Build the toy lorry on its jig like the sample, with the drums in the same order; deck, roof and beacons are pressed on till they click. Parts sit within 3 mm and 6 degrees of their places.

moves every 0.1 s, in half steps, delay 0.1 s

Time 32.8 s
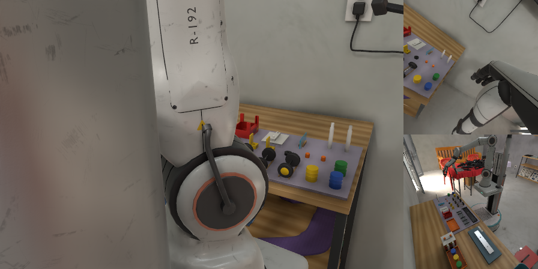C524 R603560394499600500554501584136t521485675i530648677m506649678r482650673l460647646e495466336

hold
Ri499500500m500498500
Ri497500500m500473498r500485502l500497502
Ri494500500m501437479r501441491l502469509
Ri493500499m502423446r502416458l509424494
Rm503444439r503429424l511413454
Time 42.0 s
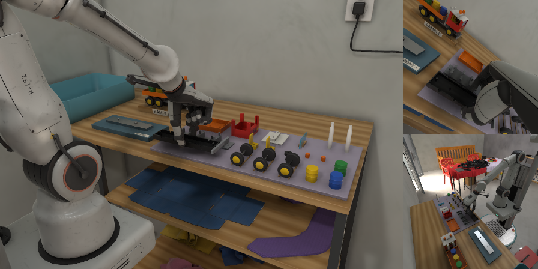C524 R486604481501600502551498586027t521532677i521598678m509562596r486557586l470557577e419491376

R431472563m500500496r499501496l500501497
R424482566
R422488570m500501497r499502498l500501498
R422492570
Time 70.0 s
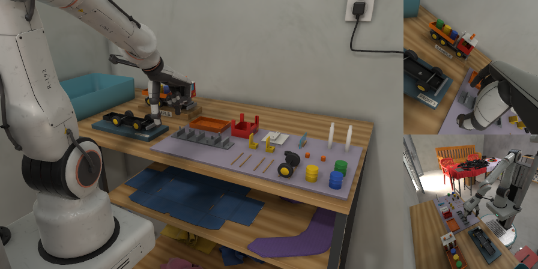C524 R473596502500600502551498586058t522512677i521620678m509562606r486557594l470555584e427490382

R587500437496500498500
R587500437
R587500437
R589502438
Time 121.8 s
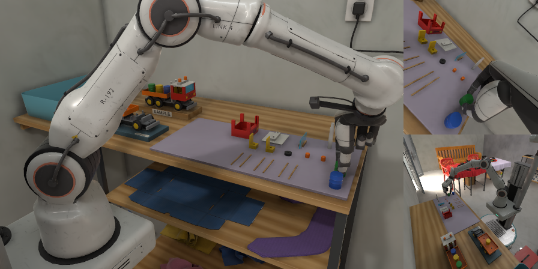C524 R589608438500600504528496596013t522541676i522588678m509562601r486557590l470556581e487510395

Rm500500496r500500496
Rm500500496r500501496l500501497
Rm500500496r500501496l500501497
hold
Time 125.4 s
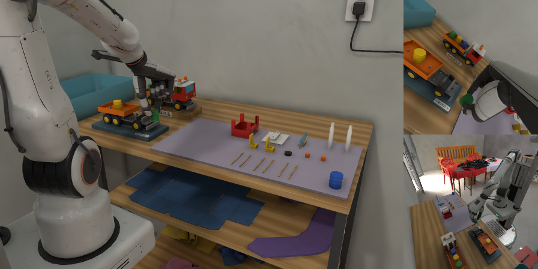C524 R456591509503600503545496589013t522542676i522589678m509563589r486560580l469559573e428490379

R420464562501504503500
R420464562501504503500
R421464560501504503500
R417466563
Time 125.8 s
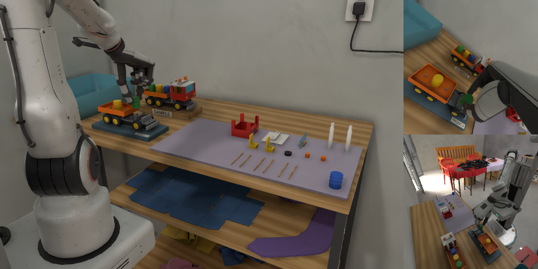C524 R438583523502600503548497587013t522542676i522589678m509563589r486560580l469559573e430489389

R417470563502502501500
R421480560502502501500
R425492557501502503500
R435510550501502503500
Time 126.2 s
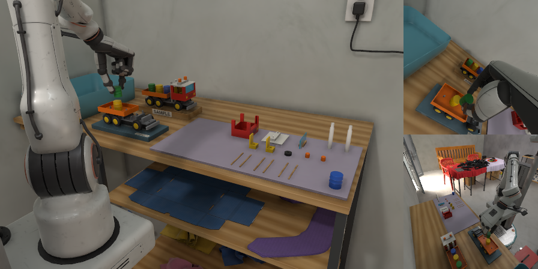C524 R420578536503600503550496586013t522542676i522589678m509563589r486560580l469559573e428490403

R451528537
R471540521
R489536508
R500528500
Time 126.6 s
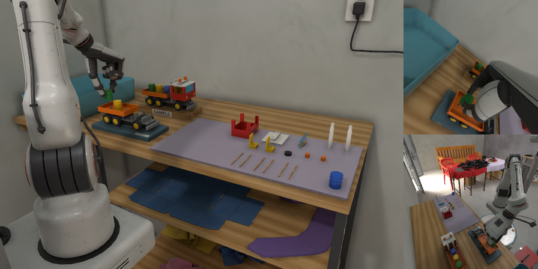C524 R410584544502600502551497586013t522542676i522589678m509563589r486560580l469559573e424492415

hold
R502502496
hold
Rt502510498r500501499
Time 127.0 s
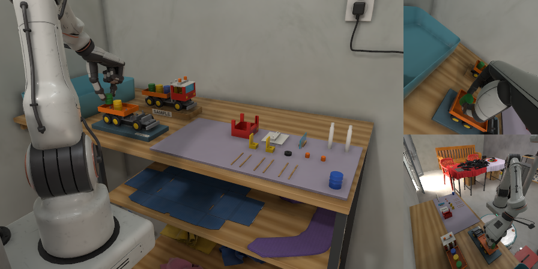C524 R411587544502600503551497586013t522542676i522589678m509563589r486560580l469559573e424493415

R501498498
hold
R504498497
hold
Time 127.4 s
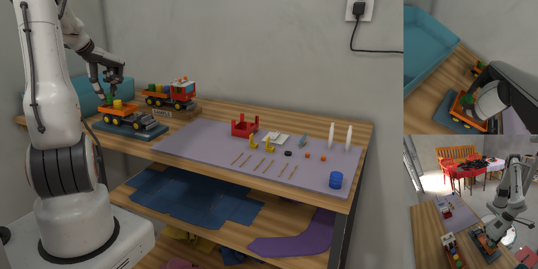C524 R411587544502600503551497586013t522542677i522589678m509563589r486561579l469559572e424493415

hold
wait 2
R501502498498500499500
R502506496496500498500
R501508498
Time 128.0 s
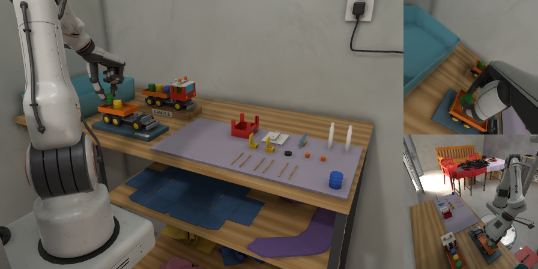C524 R411587544502600502551497586013t522542677i522589678m509563589r486561579l469559572e424493416

R501508498
R501506498
R501504498
R501504498
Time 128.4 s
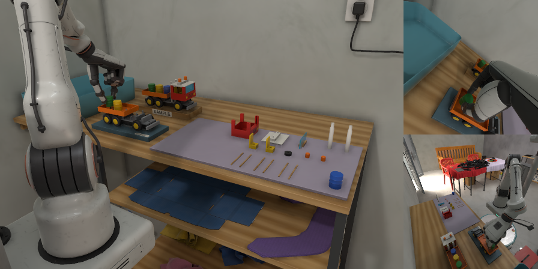C524 R411590544503600501551498586013t522542677i522589678m509563589r486561579l469559572e423493417

R502506496
R502508496
R501508498
hold
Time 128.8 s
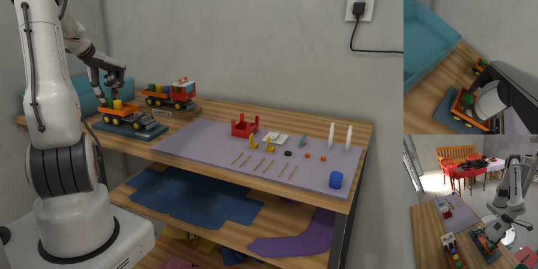C524 R411591544503600501551498586013t522542677i522589678m509563589r486561579l469559572e423493417

R501502498
hold
hold
hold
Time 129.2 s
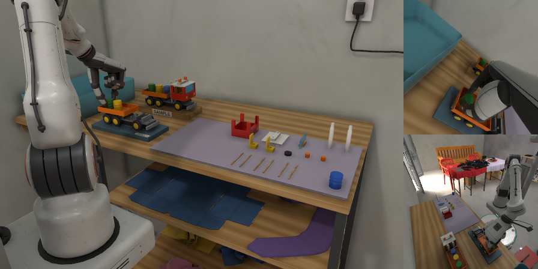C524 R411592544503600501551498586013t522542677i522589678m509563589r486561579l469559572e423493417

hold
R501496498t500505499i500495499
Rt499500500i500499500
Rt500499500i500501500
Rt500498500i500501500
R501496498t501498500i500502500
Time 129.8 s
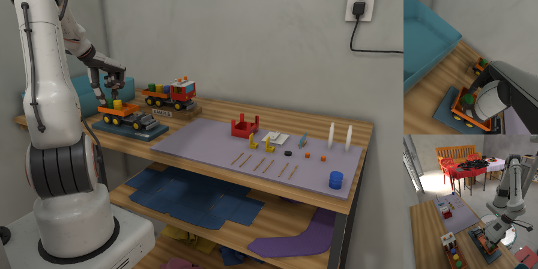C524 R411592544503600501551498586015t522541677i522590679m509563589r486561579l469559572e423493417

R501494498t501497500i500503500
R501484498t500496500i500506500m500499506r500500504l500500503
R505472496t499500500i500502500r500498505l500498504
R522464484t499499500i500503500m500499511r500497510l501497508
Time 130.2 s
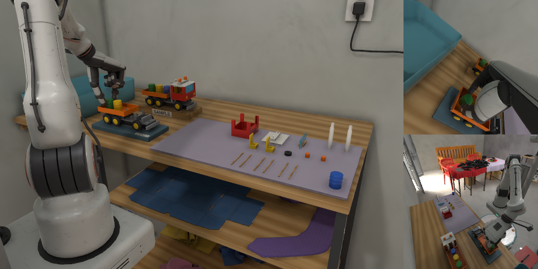C524 R411591544503600501551498586020t523537677i522593679m509563590r486560580l469559573e423493417

R542462468m500499508l501498507
R566472451m500501506r500500505
R584484440m500500503r500500503l500500502
R590498437m499500503r500500503l500500502
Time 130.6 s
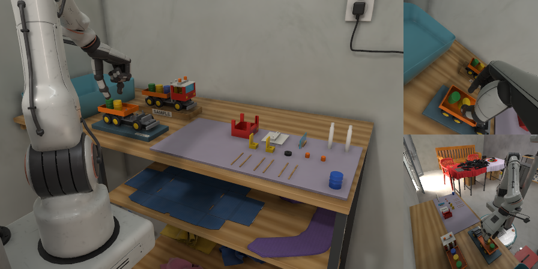C524 R420584538502600502551497586021t522537677i522597679m509562601r486558590l469556581e427491408

R591504435m499500503
R588506436m500500503r500499502l501500502
R588506436
R588506436l501499501
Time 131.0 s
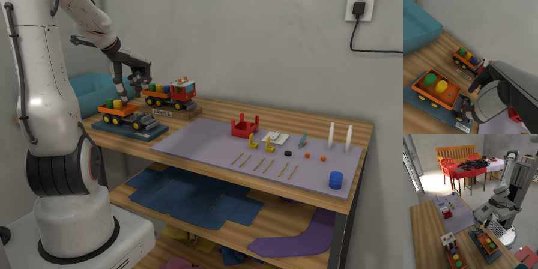C524 R439584524502600502551497586022t522536677i522597679m509562604r486557593l469556584e430489393

R592506433
R591506435
R590506437
R590506437499502497500
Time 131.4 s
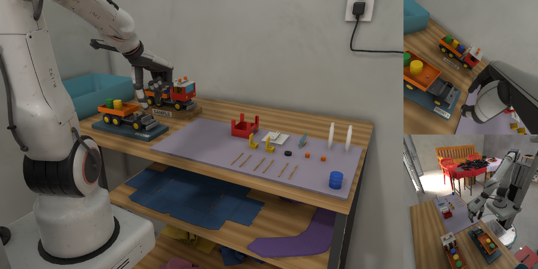C524 R459586510501600502551497586021t522536677i522597679m509561605r486557594l470555585e428490380

R588506436
R591506435
R591506435
R588508436
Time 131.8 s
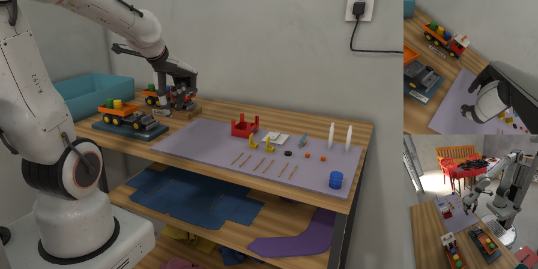C524 R478587496502600503551497586021t522536677i522597679m509561605r486557594l470555585e422491375

R591508435
R594508434
R594508434
R591508435
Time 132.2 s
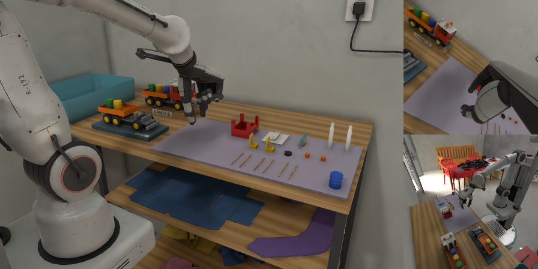C524 R497589483501600503551497586021t522536677i522597679m509561605r486557594l470555585e418491378

R588508436
R588508436498500499500
R588508436
R591508435
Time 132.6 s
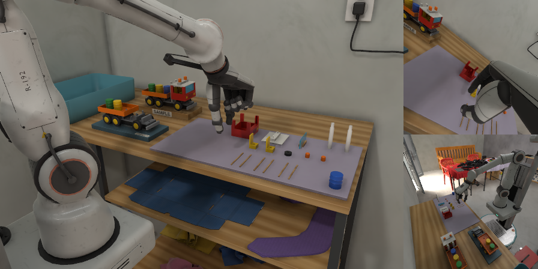C524 R517591469501600503551497586021t522536677i522597679m509561605r486557594l470555585e421490386

R590508437
R590508437
R588508436
R587506437
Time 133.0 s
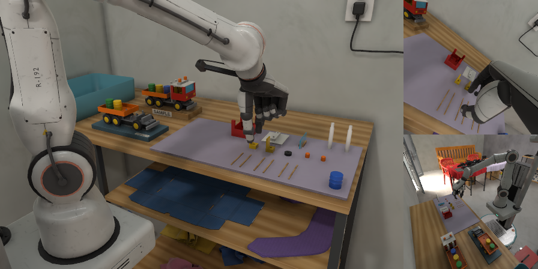C524 R537592455501600503551497586021t522536677i522597679m509561605r486557594l470555585e433489392

R587506437
R588508436
R588508436
R588506436
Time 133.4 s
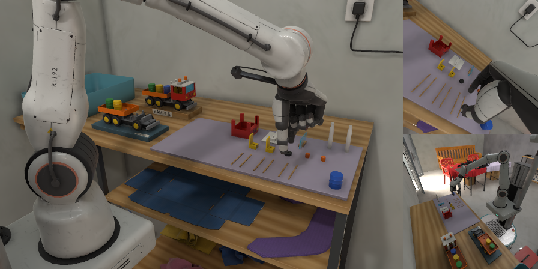C524 R556594441501600503551497586021t522536677i522597679m509561605r486557594l470555585e449491394

R588508436
R581512441
R569518450
R546522468
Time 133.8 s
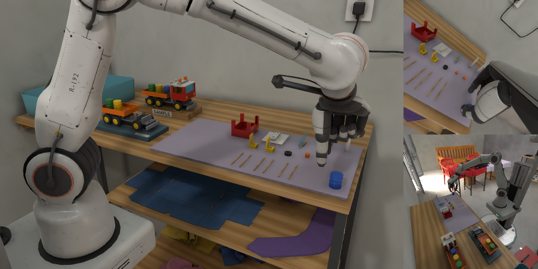C524 R576596427501600503551497586021t522536677i522597679m509561605r486557594l470555585e466496392

R522524484
R505514496
R498504499
hold
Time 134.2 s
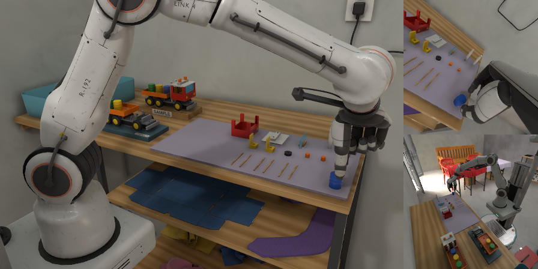C524 R583601422501600503551497586021t522536677i522597679m509561605r486557594l470555585e473500391

hold
hold
hold
R495498504
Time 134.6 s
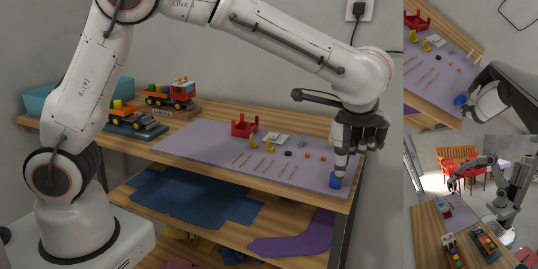C524 R583601422502600503551497586021t522536677i522597679m509561605r486557594l470555585e473500391

hold
hold
hold
R492502503502500501500
R489508503
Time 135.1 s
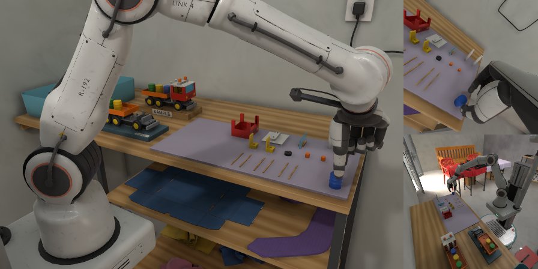C524 R582601423502600503551497586021t522536677i522597679m509561605r486557594l470555585e472500391

R489518503
R492524503
R495522502
R497512501t500503500i500495500
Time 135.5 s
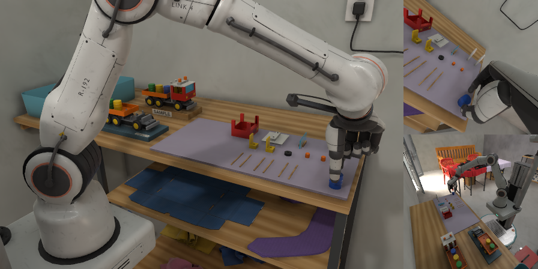C524 R580605423501600504551496586021t522536677i522597679m509561605r486557594l470555585e473500391

R498508499t500506500i500493500
Ri500493500
Rt499505500i500492500
Rt499500500i500497499
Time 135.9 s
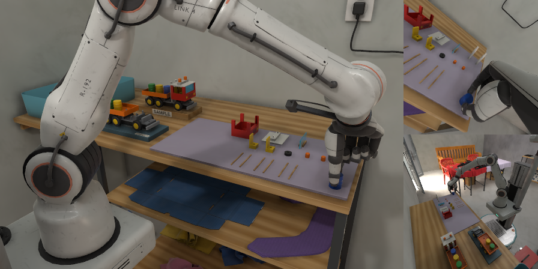C524 R581607424501600504551496586014t522541677i522591679m509562605r486557594l470555585e473500391

Rt500504499i500494498m500500499r500501499l500500499
Rt501509497i501492497m500500496r500501496l500501497
Rt501512497i501490497m500499495r500500496l501501496
Rm500500495r500500496l501501496
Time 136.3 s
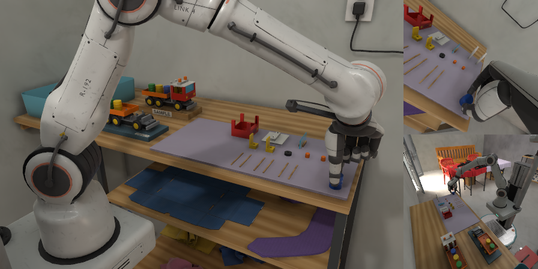C524 R580607423501600504551496586013t521541677i522588678m509562604r486557592l470555583e473500391

Rm500500495r500500496l501501496
R496488503m500500495r500500496
R493480505m500500496r500501496l500501497
R477482517m500500496r500501496l500501497
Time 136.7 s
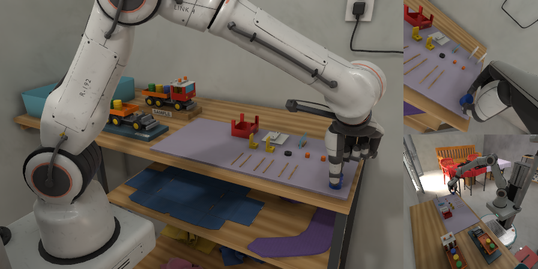C524 R580607424501600504551496586012t521541677i522588678m509562597r486557587l470557578e473500391

R460490533m500500496r499501496l500501497
R440494550m500500496r499501496l500501497
R424496562m500501496l500501497
R417498567
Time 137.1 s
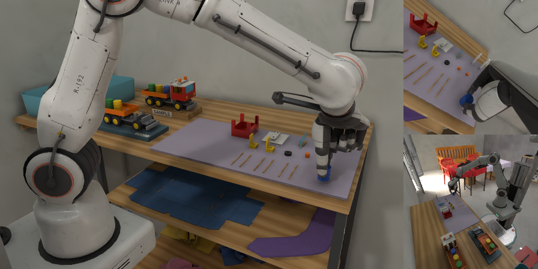C524 R572604430501600504552496586012t521542677i522588678m510562592r486558582l469558575e466496393

R416498569m499502498r500502498
R415498571
R418498570
R416498569
